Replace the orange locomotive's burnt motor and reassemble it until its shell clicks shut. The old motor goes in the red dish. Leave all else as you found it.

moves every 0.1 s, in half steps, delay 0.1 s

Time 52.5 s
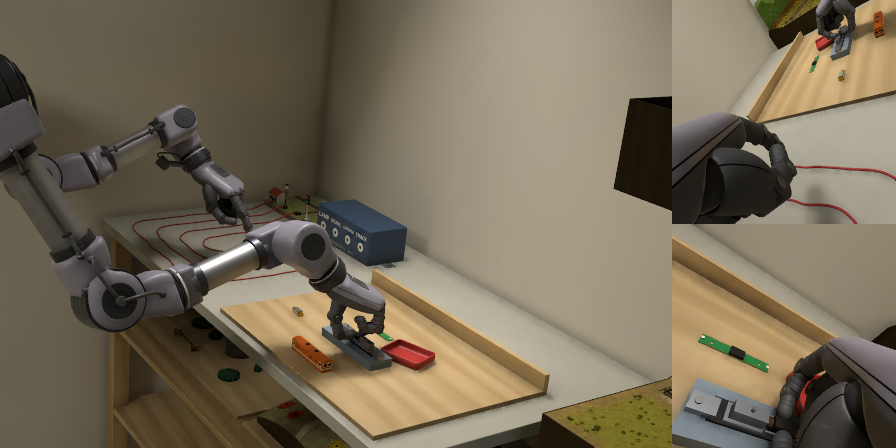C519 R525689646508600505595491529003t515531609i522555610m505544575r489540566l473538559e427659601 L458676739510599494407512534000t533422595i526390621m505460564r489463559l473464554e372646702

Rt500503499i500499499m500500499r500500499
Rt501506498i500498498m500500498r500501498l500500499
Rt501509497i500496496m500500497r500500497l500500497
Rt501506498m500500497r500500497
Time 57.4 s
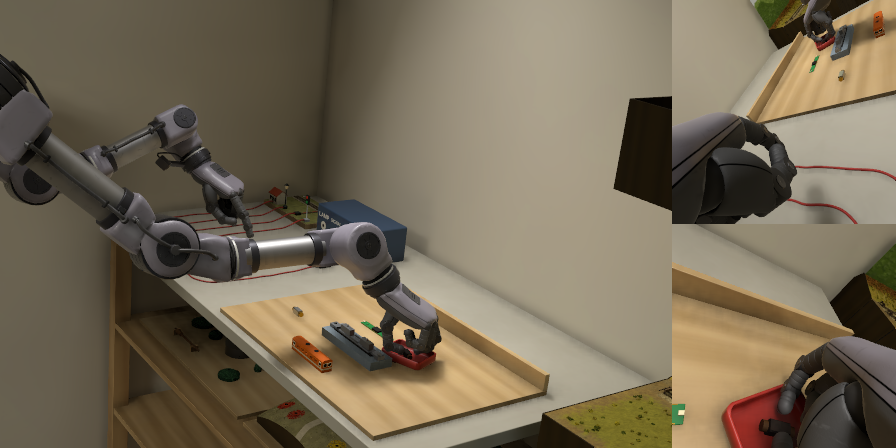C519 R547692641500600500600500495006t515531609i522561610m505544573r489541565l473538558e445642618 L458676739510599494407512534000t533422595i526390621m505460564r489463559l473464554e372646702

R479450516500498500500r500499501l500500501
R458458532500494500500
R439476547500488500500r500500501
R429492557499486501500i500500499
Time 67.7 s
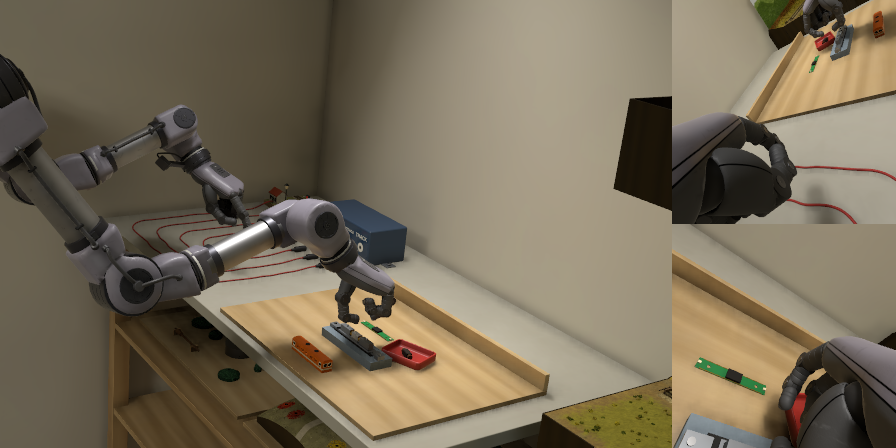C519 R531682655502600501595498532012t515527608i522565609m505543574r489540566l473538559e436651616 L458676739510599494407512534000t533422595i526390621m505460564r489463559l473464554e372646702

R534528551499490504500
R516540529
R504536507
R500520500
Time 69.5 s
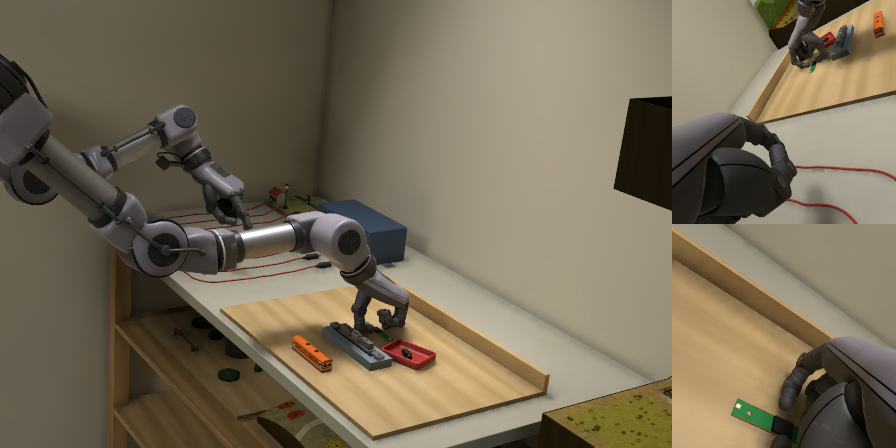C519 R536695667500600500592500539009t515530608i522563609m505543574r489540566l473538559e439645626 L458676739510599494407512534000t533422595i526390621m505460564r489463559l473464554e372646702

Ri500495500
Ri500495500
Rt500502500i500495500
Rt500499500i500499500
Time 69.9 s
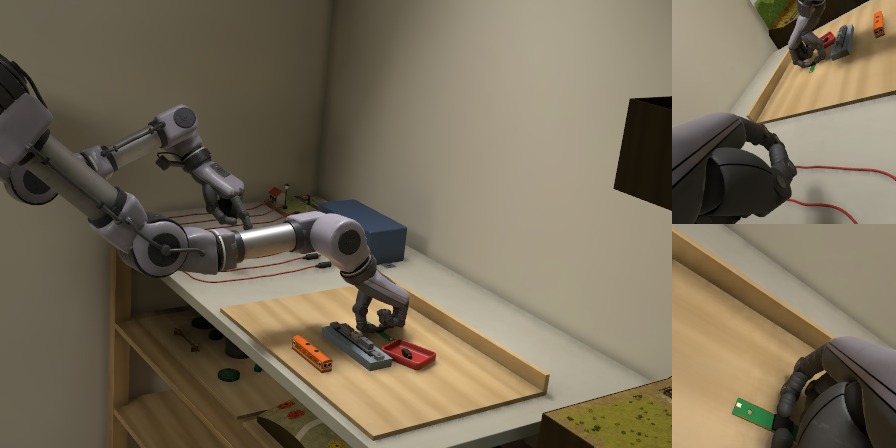C519 R536695667500600500592500539002t516533608i522557610m505543574r489540566l473538559e439645626 L458676739510599494407512534000t533422595i526390621m505460564r489463559l473464554e372646702

Rt500502498i500498498m500500499r500500499l500500499
Rt501505497i500495496m500500497r500500497l500500497
Rt501506498
Rt500507498i499494497m500500497r500500497l500500498
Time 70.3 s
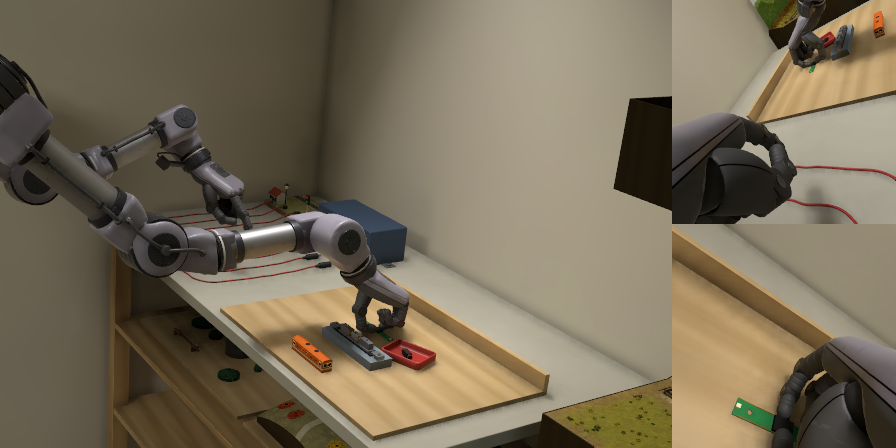C519 R536695667500600500592500539002t516533608i522557609m505543572r489540563l473538557e439645626 L458676739510599494407512534000t533422595i526390621m505460564r489463559l473464554e372646702

Rm500500497r500500497l500500498
R500498500m500500497l500500498
R500496500m500500497r500500497l500500498
R500488500
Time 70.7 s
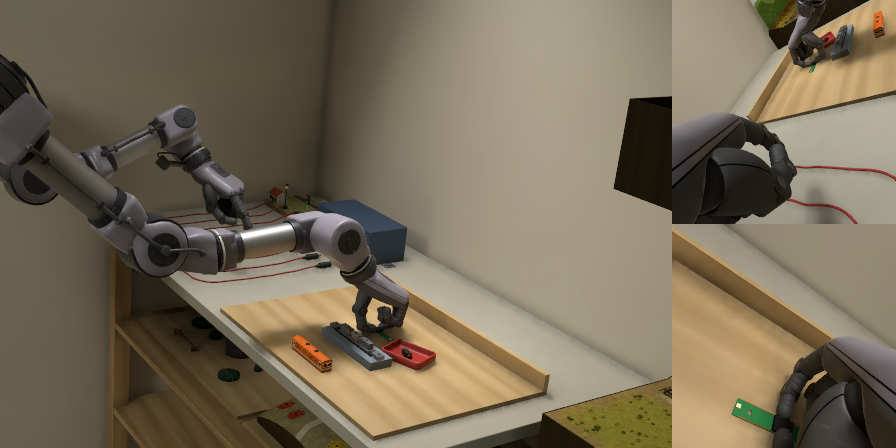C519 R536695667500600500592500539002t515534608i522557609m505543568r489540561l473538555e439645626 L458676739510599494407512534000t533422595i526390621m505460564r489463559l473464554e372646702

R500480500t501506497m500500497r500501497l500501498
R500472500
R500470500m500500497r500501498l500501498
R501478501
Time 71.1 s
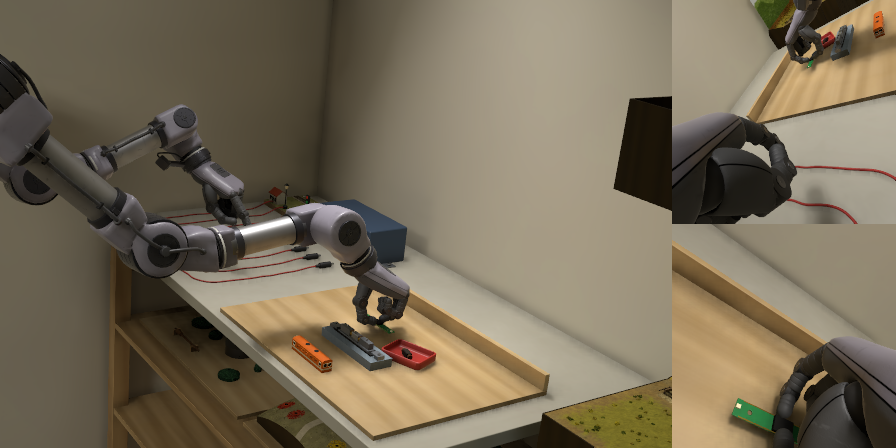C519 R536689667500600500592500539002t515534608i522557609m505543565r488541557l473539552e439645626 L458676739510599494407512534000t533422595i526390621m505460564r489463559l473464554e372646702

hold
Rm500501499r500502499l500501499
hold
R500496497
R497480494
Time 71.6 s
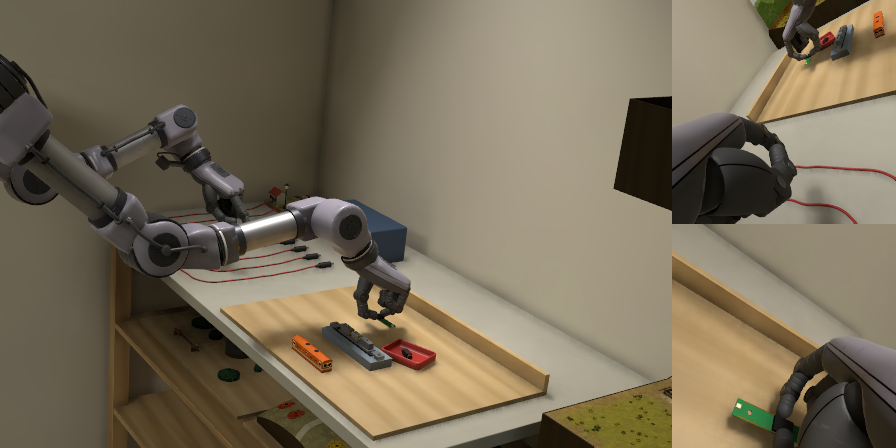C519 R536688667500600500592500539002t515534608i522557609m505544563r488543556l472540551e439645626 L458676739510599494407512534000t533422595i526390621m505460564r489463559l473464554e372646702

R494466486
R480470460500502500500
R467480433497504500500
R458494416
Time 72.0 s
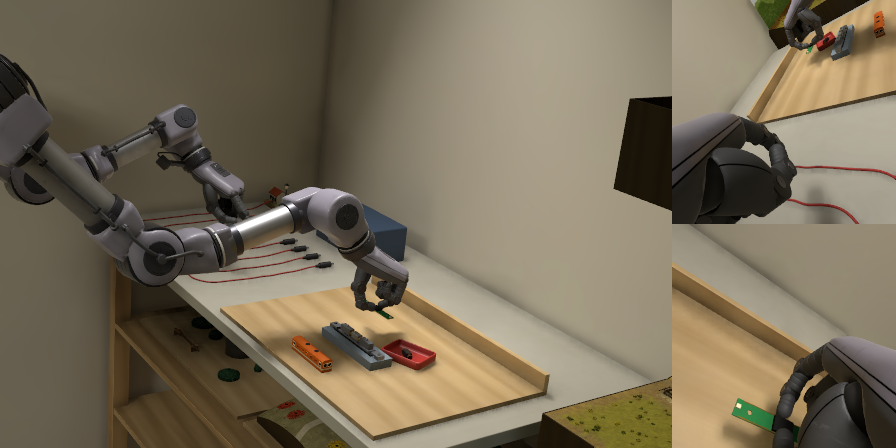C519 R533682661500600500593500538002t515534608i522557609m505544563r488543556l472540551e438648622 L458676739510599494407512534000t533422595i526390621m505460564r489463559l473464554e372646702

R462500420499502501500
R471512440
R484522471500502500500
R493516487500502500500
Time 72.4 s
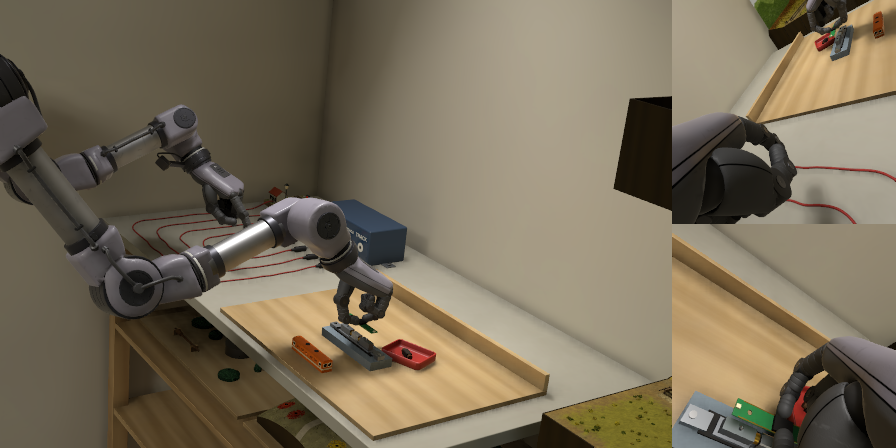C519 R526684646501600499593500536002t515534608i522557609m505544563r488543556l472540551e432656604 L458676739510599493407512534000t533422595i526390621m505460564r489463559l473464554e372646702

hold
hold
hold
R500504500
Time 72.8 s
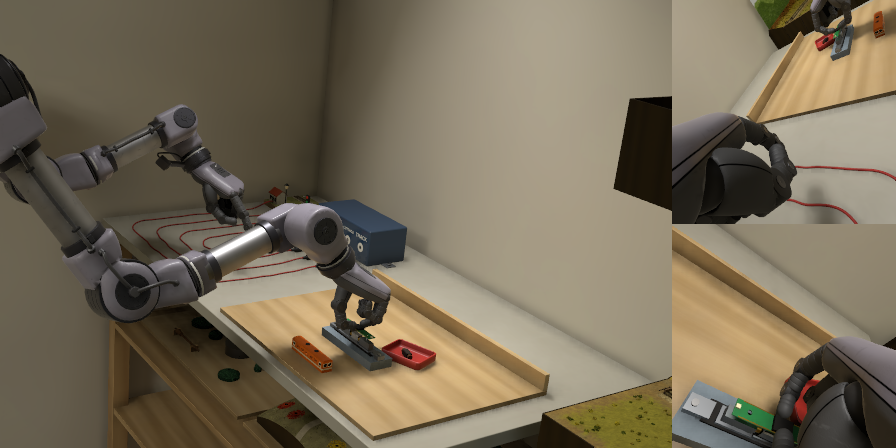C519 R525685646500600499593500535002t515534608i522557609m505544563r488543556l472540551e431656603 L458676739510599494407512534000t533422595i526390621m505460564r489463559l473464554e372646702

R500506500
R499506501
R499506501
R500506500
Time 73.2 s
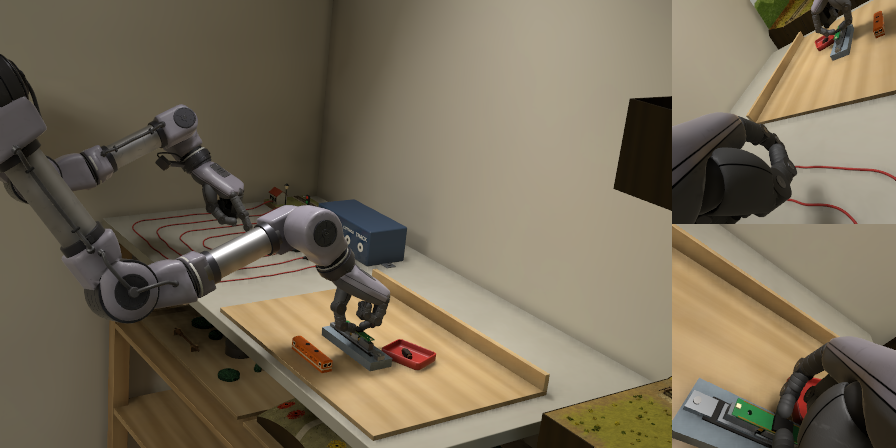C519 R525686646500600499593500535002t515534608i522557609m505544563r488543556l472540551e431656603 L458676739510599494407512534000t533422595i526390621m505460564r489463559l473464554e372646702

R500506500
R500504500
R500504500t502506497i499493496m500501500
hold
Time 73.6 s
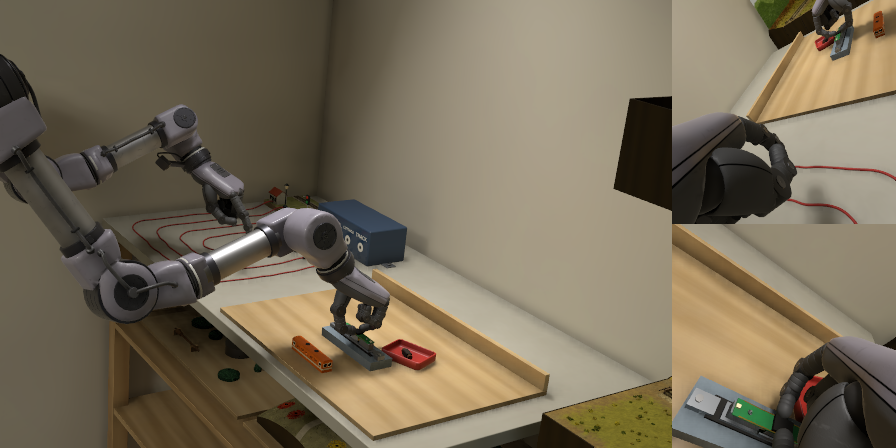C519 R525687646500600499593500536002t515533608i522557609m505545563r488543556l472540551e431656603 L458676739510599494407512534000t533422595i526390621m505460564r489463559l473464554e372646702

hold
Rt502505498i500495497
Rt501502499i500498499
Rt500499500i500501500
hold
Rt500499500i500501500
Rt500498500i500502500
Rt500496500i500503500
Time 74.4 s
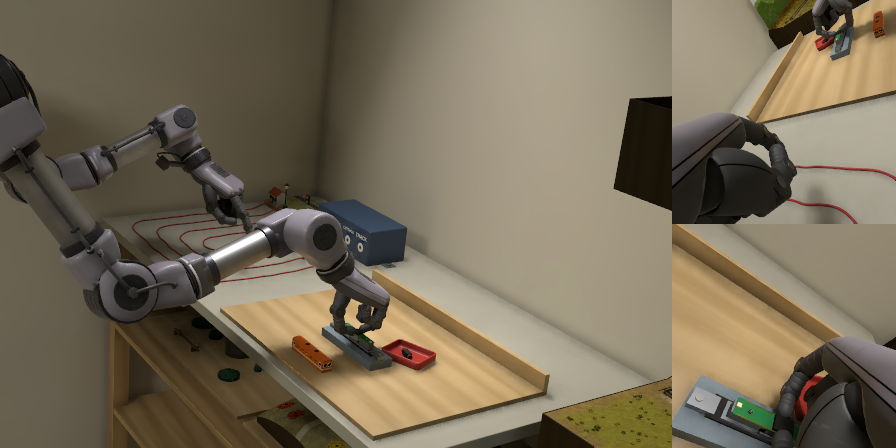C519 R525687646500600499593500535005t515532608i522558609m505545563r488543556l472540551e431656603 L458676739510599494407512534000t533422595i526390621m505460564r489463559l473464554e372646702

Rt500495500i501507500m500499503r500499503l500499502
Rt500497500m500498507r500497506l500499504
Rm500498508r500497507l500499504
R500496500i500502500m500500506r500499506l500499505
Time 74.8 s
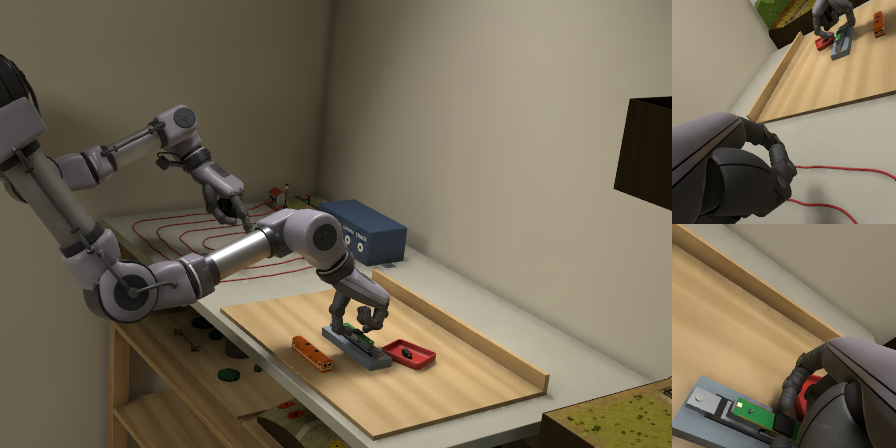C519 R525687646500600499593500535011t515528608i522565609m505543569r489540561l473539554e431656603 L458676739510599494407512534000t533422595i526390621m505460564r489463559l473464554e372646702

R496482496t500496500i500505500m500500504r500500504l500499504
R488470489500502500500l500499503
R465474470501504499500m500500502l500500502
R443486452503504497500r500500501l500500501
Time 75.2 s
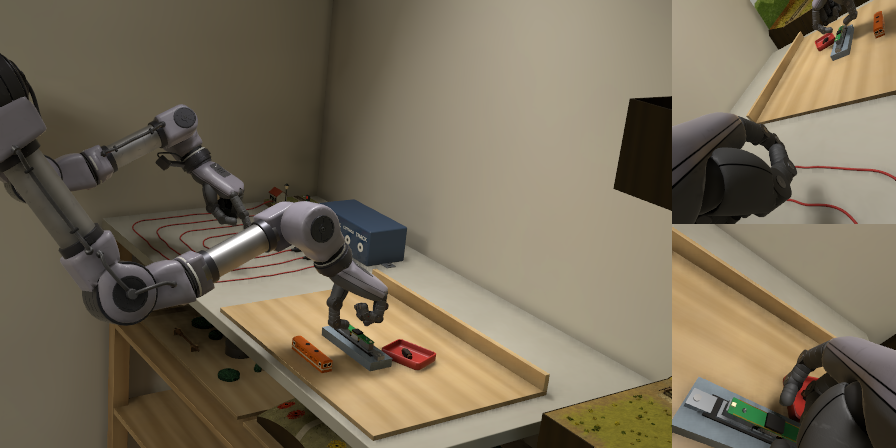C519 R523683644501600499594500534017t515524608i523569609m505543573r489540565l473538558e431656602 L458676739510599494407512534000t533422595i526390621m505460564r489463559l473464554e372646702

R432498444506504497500
R438502447
R456512462503502500500
R477522481501502499500
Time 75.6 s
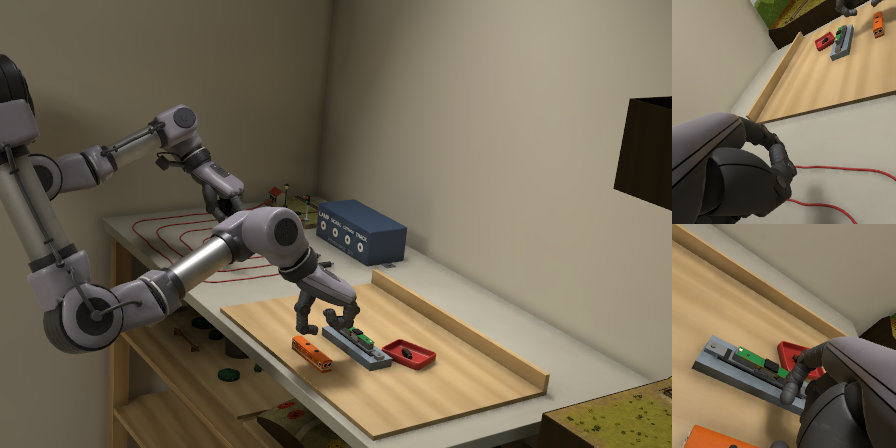C519 R509683632503600502595497532018t515524608i523570609m505543574r489540566l473538559e420659579 L458676738510599493407512534000t533422595i526390621m505460564r489463559l473464554e372646702

R490518493
hold
hold
hold
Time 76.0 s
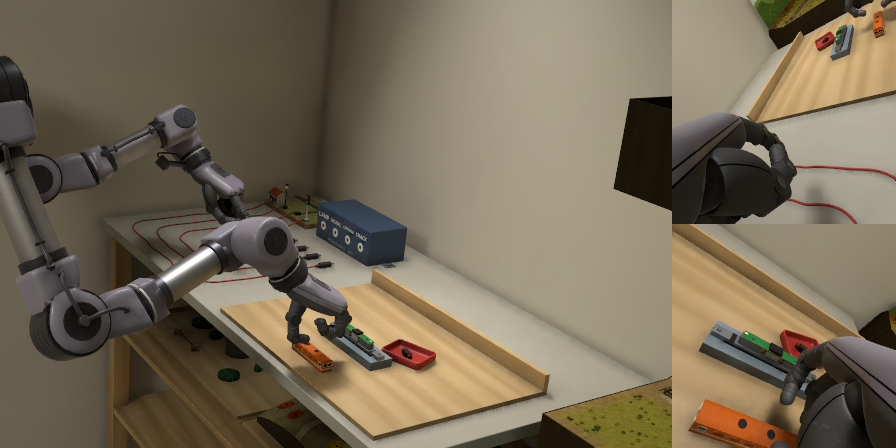C519 R508685631504600502595496531018t515524608i523570609m505543574r489540566l473538559e418659577 L458676739510599494407512534000t533422595i526390621m505460564r489463559l473464554e372646702

R497512506
R493524510
R492530512
R495528509
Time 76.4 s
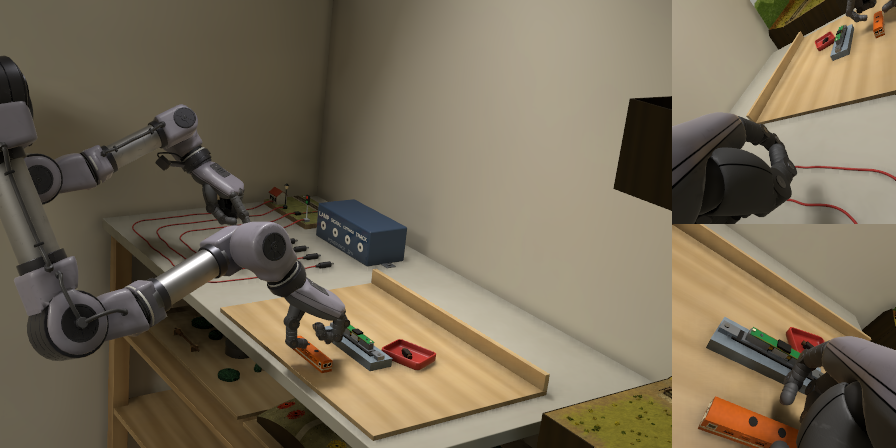C519 R507688632503600502595496531018t515524608i523570609m505543574r489540566l473538559e417661579 L458676739510599494407512534000t533422595i526390621m505460564r489463559l473464554e372646702

R497524506
R499518504
R499510501
hold
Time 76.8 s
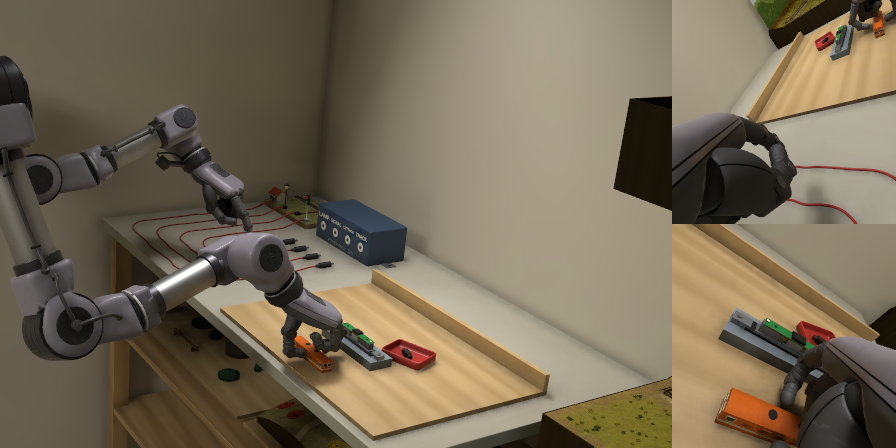C519 R506693634503600502595496531018t515524608i523570609m505543574r489540566l473538559e414662581 L458676739510599494407512534000t533422595i526390621m505460564r489463559l473464554e372646702

hold
Rt500501500i500499500
Rt500504500i499495500
hold
Ri500495500
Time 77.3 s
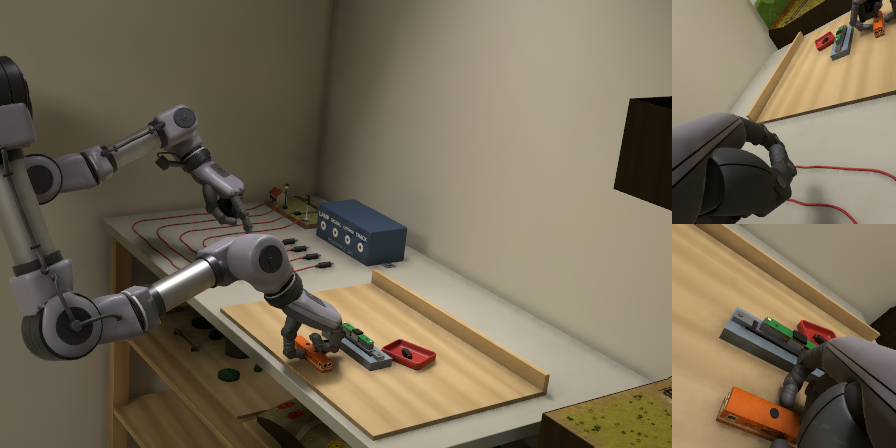C519 R506693633503600502595496531013t515527608i523566609m505543574r489540566l473538559e414663581 L458676739510599494407512534000t533422595i526390621m505460564r489463559l473464554e372646702

Ri500495500
Rt500501500i500495500
Rt500502500i500495500
Rt500503500i500495500
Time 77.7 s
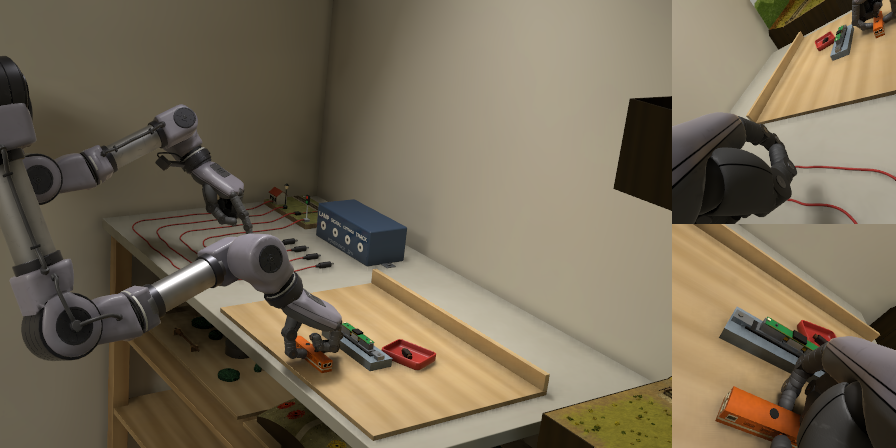C519 R506693633504600502595496531008t515528608i522560610m505543574r489540566l473538559e414663581 L458676739510599494407512534000t533422595i526390621m505460564r489463559l473464554e372646702

Rt500501500i500499499
Rt501503499i500497498m500500498r500500498l500500499
Rt501507497i500494496m500500497r500500497l500500497
Rt501508497i499493496m500500497r500500497
